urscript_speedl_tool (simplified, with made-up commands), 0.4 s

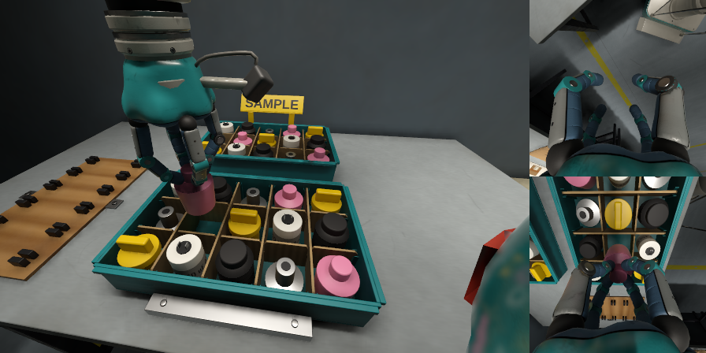R -94 143 205, -1 100 3, -80 1 -60, 18, tips 0 -14 124, 16 0 123, 0 17 123, -16 0 123. L -481 86 -57, 0 100 1, 99 0 13, 56, tips 0 35 123, 35 0 123, 0 -34 123, -35 0 123. Base. Head -37 37. Camera 284, 0 60 80, 100 0 0

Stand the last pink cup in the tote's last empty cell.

right: speedl(in_tool([0.008, -0.002, 0.102, 0.00, 0.03, 0.00]), a=5)
right: rq_move(249)
right: set_thumb([0.000, 0.000, 0.000])
right: set_index([0.000, 0.000, 0.000])
right: set_middle([-0.003, -0.002, -0.003])
right: set_ring([0.000, 0.000, 0.000])
left: speedl(in_tool([0.000, 0.000, 0.000, 0.00, 0.00, 0.00]), a=5)
left: rq_move(142)
left: set_thumb([0.000, 0.000, 0.000])
left: set_index([0.000, 0.000, 0.000])
left: set_middle([0.000, 0.000, 0.000])
left: set_ring([0.000, 0.000, 0.000])
set_base([0.000, 0.000, 0.000])
set_head([0.00, 0.00])
